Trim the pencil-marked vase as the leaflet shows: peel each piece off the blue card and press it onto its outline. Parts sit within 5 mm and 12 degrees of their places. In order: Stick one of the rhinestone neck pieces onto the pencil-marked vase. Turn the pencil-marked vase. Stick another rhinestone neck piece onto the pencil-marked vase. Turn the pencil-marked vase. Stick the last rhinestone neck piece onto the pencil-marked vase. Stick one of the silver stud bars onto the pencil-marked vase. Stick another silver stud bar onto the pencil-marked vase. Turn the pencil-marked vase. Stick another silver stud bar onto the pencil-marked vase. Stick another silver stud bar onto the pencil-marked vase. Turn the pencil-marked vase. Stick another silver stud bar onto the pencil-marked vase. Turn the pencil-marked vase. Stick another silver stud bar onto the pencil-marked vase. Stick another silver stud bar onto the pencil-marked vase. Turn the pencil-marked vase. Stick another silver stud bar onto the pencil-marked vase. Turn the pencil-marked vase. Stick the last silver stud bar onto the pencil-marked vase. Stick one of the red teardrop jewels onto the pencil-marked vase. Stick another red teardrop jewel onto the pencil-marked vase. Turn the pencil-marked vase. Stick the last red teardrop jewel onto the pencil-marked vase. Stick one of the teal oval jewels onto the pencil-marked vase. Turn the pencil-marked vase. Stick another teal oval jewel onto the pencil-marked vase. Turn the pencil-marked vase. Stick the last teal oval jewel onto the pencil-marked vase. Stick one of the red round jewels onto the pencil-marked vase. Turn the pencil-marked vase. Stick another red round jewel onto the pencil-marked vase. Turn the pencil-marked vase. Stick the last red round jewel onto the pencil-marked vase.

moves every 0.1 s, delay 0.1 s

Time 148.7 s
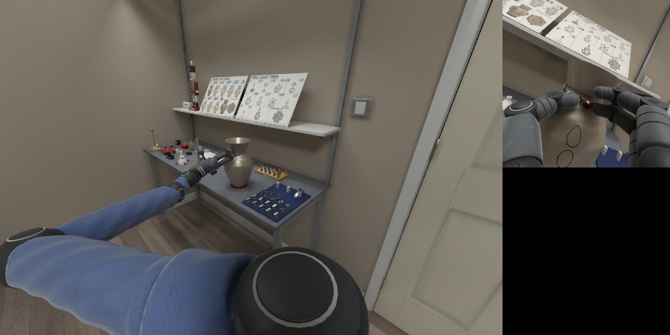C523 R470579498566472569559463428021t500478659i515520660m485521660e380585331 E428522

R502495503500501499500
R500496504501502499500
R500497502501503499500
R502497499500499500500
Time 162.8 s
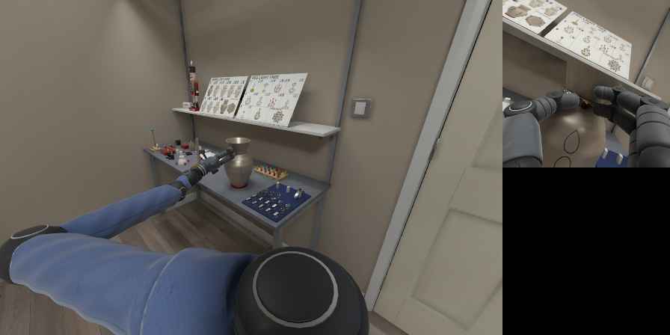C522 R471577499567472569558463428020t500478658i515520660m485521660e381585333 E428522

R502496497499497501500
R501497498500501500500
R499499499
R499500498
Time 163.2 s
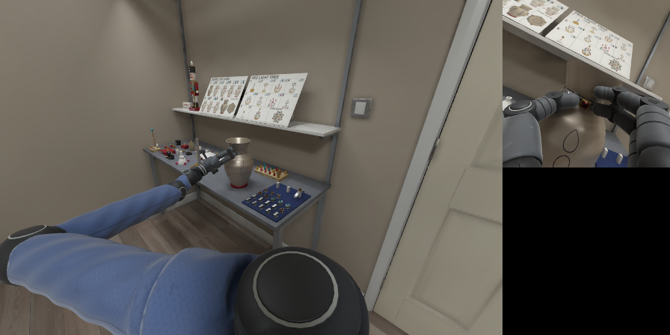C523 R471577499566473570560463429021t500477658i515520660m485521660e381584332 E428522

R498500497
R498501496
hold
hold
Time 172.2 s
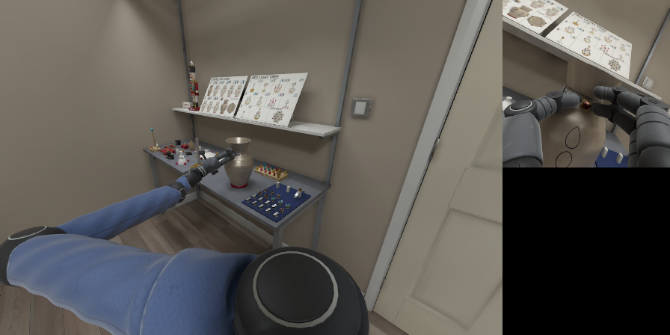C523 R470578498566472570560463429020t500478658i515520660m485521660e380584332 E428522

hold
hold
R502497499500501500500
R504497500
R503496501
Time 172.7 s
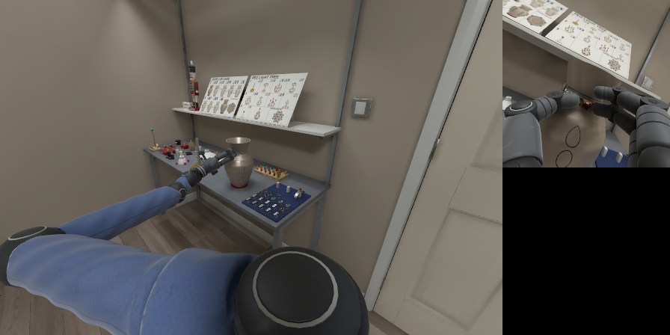C523 R470578498566472570559463429020t500478658i515520660m485521660e380584332 E428522

R502496503t500499500
R501496503500502500500
R501497502501503500500
R502498500500499501500
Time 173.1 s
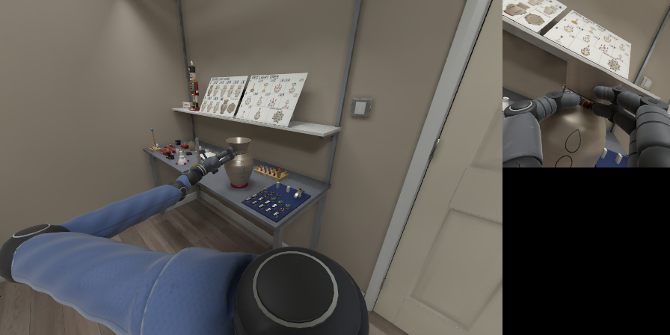C523 R471578500567472568558463427020t500478658i515520660m485521660e381584333 E428522

R503498498499495501500
R502497498500499500500t500500501
R499497500501504499500
R500498501500501500500
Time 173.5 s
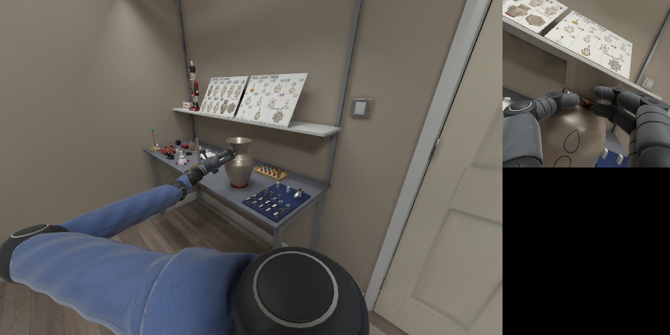C522 R471577500567472569559463428020t500478658i515520660m485521660e381584333 E428522

R502498498499496501500
hold
R501498498501501500500
R499499499e502502505
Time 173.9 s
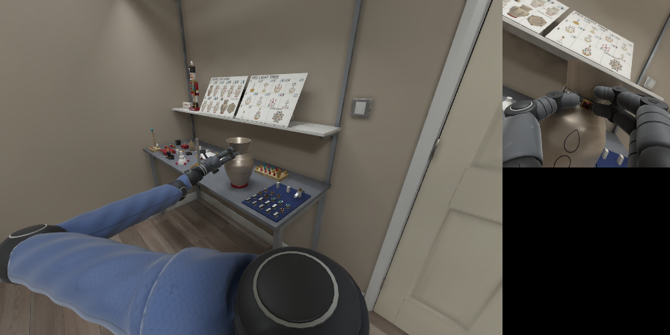C523 R471577499565473571561463430020t500478659i515520660m485521660e380583333 E428522

R499500498
R499500497t500499500
R499501497
R499500497
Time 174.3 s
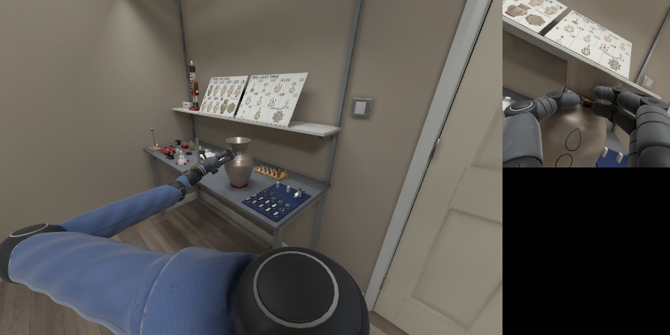C523 R471578499566472569559463428021t500478659i515520660m485521660e381583333 E428522

hold
hold
hold
R502498498
R503497498
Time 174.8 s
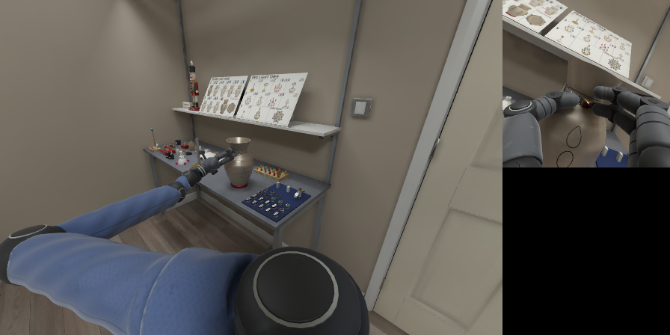C523 R470578499566472569559463429021t500477659i515520660m485521660e380584332 E428522

R503496500
R502496502
R500497503500502499500
R500497502501503499500
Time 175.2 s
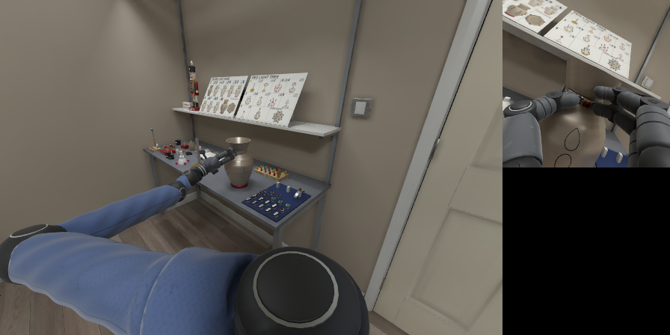C523 R471578499566472569559463428021t500477659i515520660m485521660e381583333 E428522

R502497500500499500500
R504497497499495501500t500500501
R502497498500499500500
R499498501501504499500
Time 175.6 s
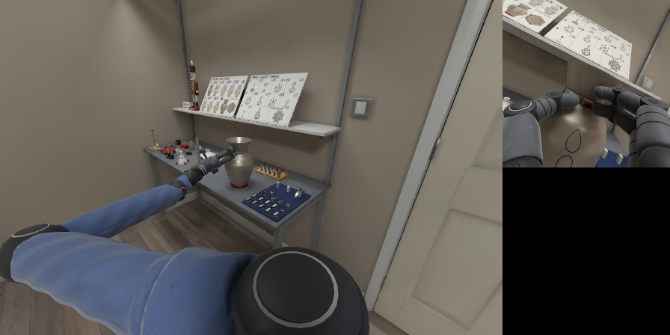C523 R471577499566472570560463429021t500477659i515520660m485521660e381583333 E428522

R500499501500501500500
R503498498499496501500
R503497496
R501498498500501500500
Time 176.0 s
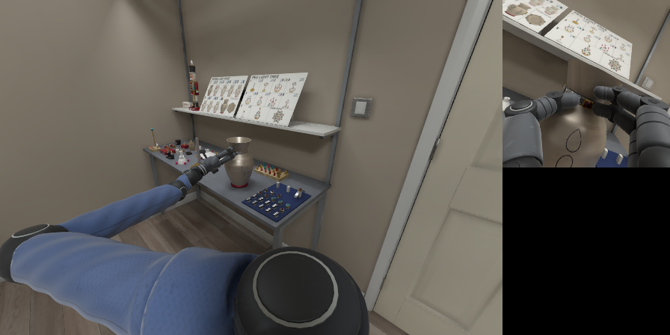C523 R471577499566473570560463429020t500478659i515520660m485521660e381584333 E428522

R499499499
R498500498e501501502
R499500497e501503501
R499501496501500500500e501504501
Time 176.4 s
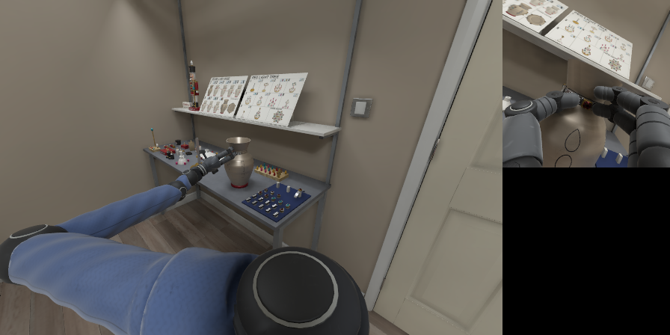C523 R471578499566473570559462429020t500478659i515520660m485521660e381583332 E428522

hold
hold
R500497499
hold
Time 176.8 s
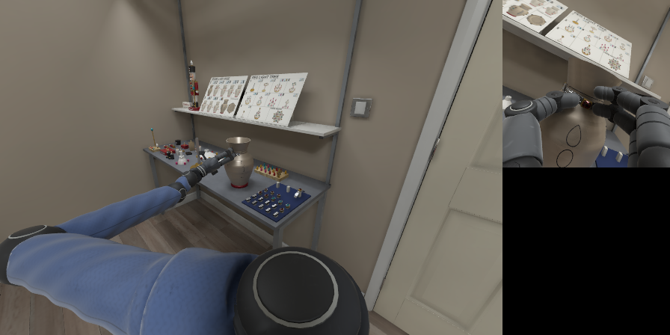C523 R470579498566472570559463429021t500478659i515520660m485521660e380584332 E428522

hold
hold
R502497499
R504497499
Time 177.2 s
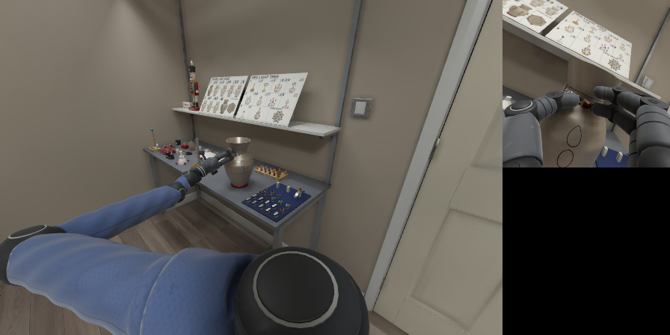C523 R470578498566472570559463429021t500478659i515520660m485521660e380584332 E428522

R504496501
R502496502t500500499
R500496503501502500500
R500497502501503500500
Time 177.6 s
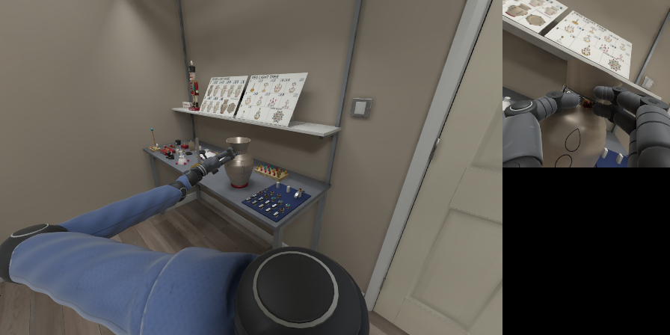C523 R471578499566472569559463428020t500478658i515520660m485521660e381583333 E428522

R502497500500499500500
R504497497499495501500
R502497498500499500500
R499498501501504499500
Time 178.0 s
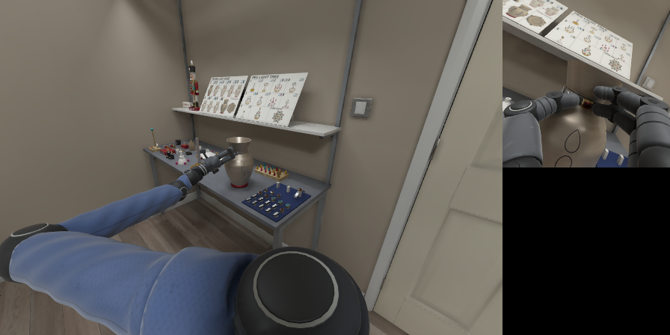C523 R472577499565473571561463429020t500478658i515520660m485521660e381583333 E428522

R500499501500501500500t500500501
R503499498499496501500
hold
R501498498500501500500
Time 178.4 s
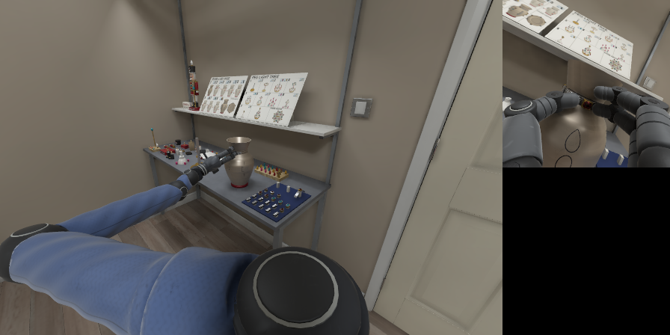C523 R471577500566473570560463429020t500478659i515520660m485521660e381583333 E428522

R498499499
R498500498
R499500497t500499500
R499501496
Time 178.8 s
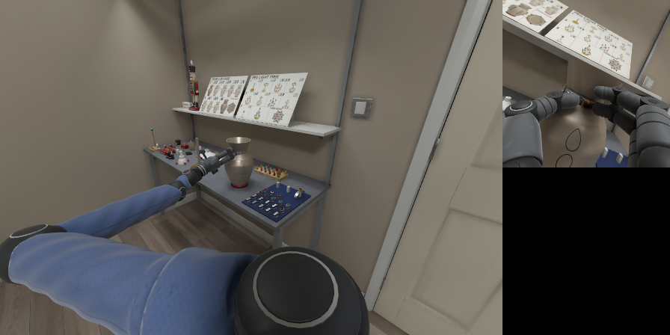C523 R471578499566473570560463429020t500478659i515520660m485521660e381584333 E428522

hold
hold
hold
R502497499501500500500
R503497500e502501505
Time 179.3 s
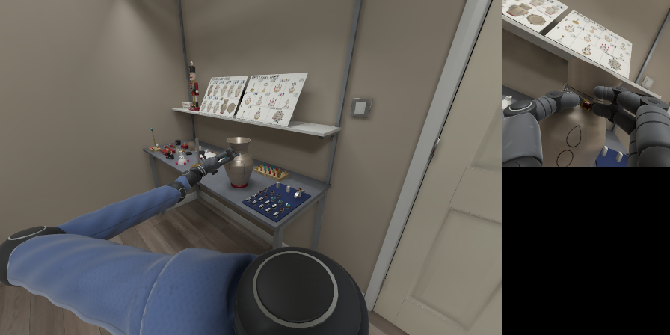C523 R470578498566473570560463429021t500477659i515520660m485521660e380584332 E428522

R503496501
R502496502
R501496502501502499500
R501497502501503499500
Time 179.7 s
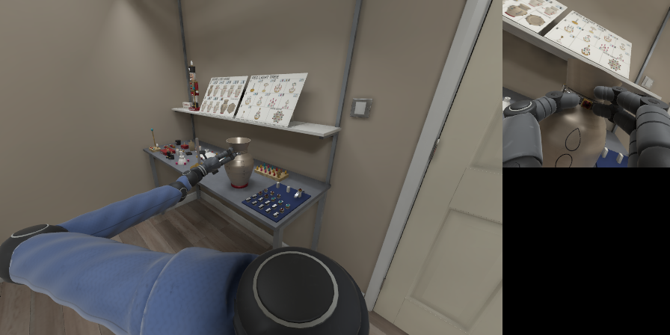C523 R471578499566472569559463428021t500477658i515520660m485521660e381584333 E428522

R502497500500499500500
R504497497499495501500
R502497498500499500500
R499497501501504499500
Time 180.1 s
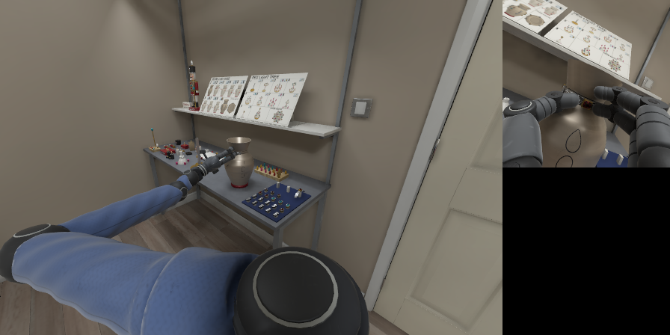C523 R471578500566472569559463428021t500477658i515520660m485521660e381584333 E428522

R500499501501501500500
R503498498499496501500t500500501
R503497497499497501500
R500497498501501500500
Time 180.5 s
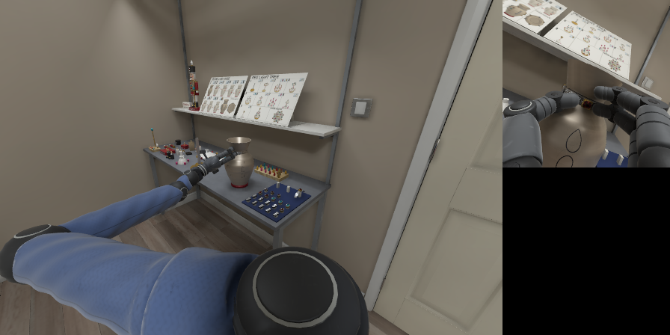C523 R472578500566472570560463429021t500477658i515520660m485521660e381584333 E428522

R498500499
R499500498
R499500497e500499501
R499501496e500501500
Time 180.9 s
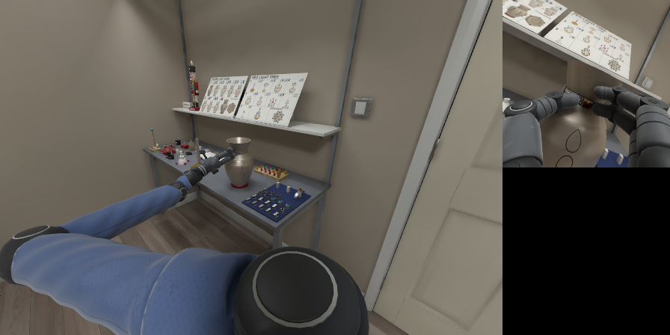C523 R471578499566471569559463428021t500478659i515520660m485521660e381585333 E428522

hold
R500499498
hold
hold
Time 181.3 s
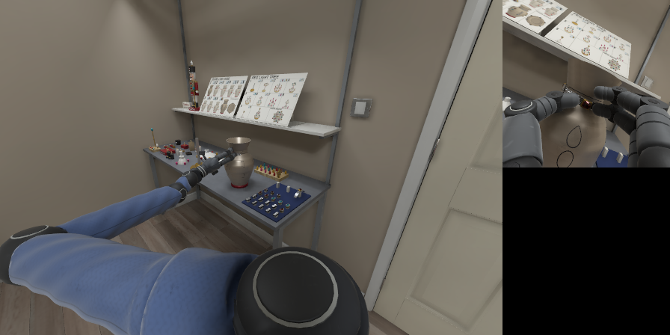C523 R470578499566471569559463428021t500478659i515520660m485521660e381584333 E428522

hold
R502497499499500500500
R503497499
R503496500
R502496502
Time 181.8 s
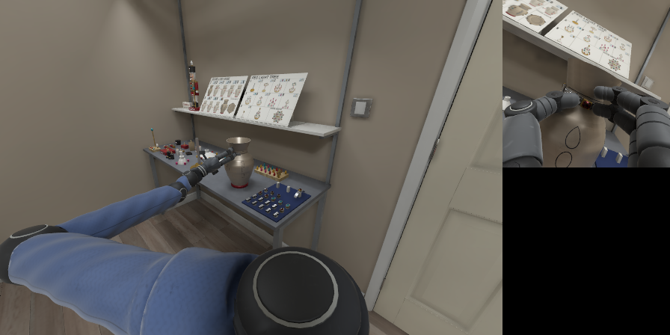C523 R471578499566472570559463429021t500478659i515520660m485521660e381584333 E428522

R501496503501502500500
R500497502501503500500
R502497500500499501500
R504497497499495501500t500499500
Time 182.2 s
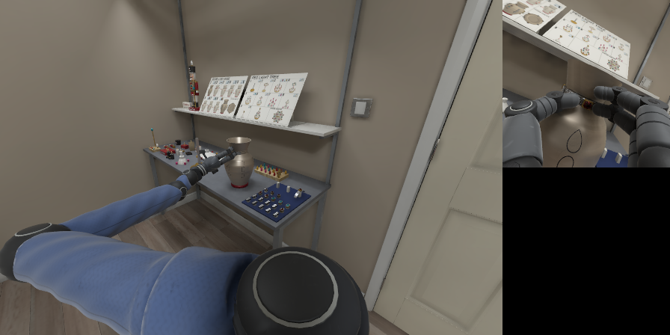C523 R471578500568472568558463427020t500478659i515520660m485521660e381584334 E428522

R502497498500499500500
R499498501501504499500
R500499501500501500500
R503498498499496501500
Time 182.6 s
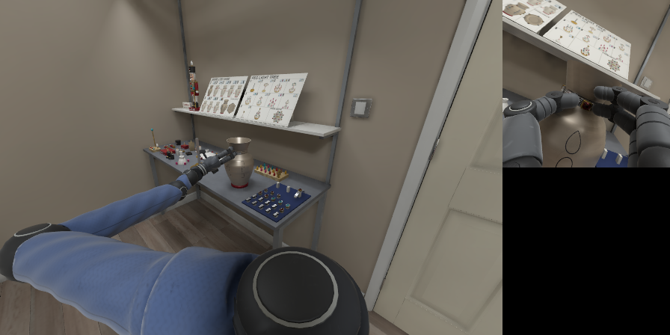C523 R471577500567472568558463427021t500477658i515520660m485521660e381584334 E428522

R503497496499497501500
R501498498500501500500
R499499499
R498500498
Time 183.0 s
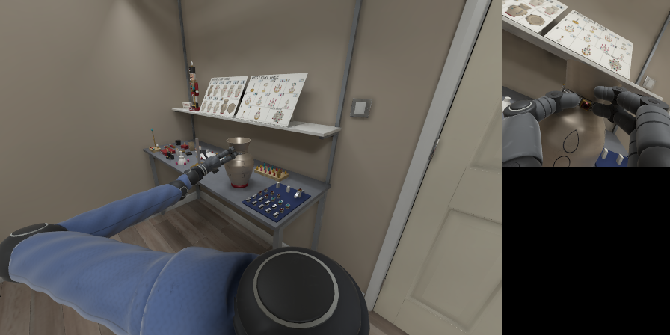C523 R471577500566473570560463429021t500477658i515520660m485521660e381583333 E428522

R498500496
R498501496e501502501
Re501502502
hold
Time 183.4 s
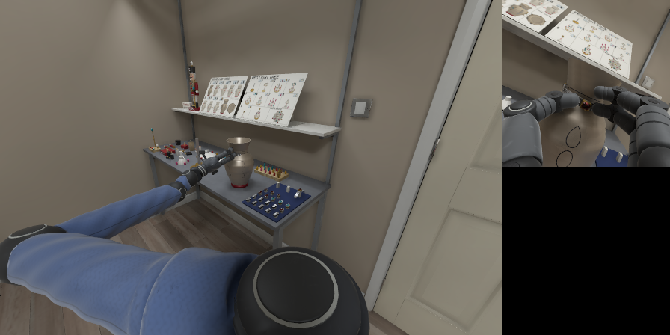C523 R470579499566473570560463429021t500477658i515520660m485521660e380584332 E428522

hold
hold
R502497499501500500500
R503497500
R504496501
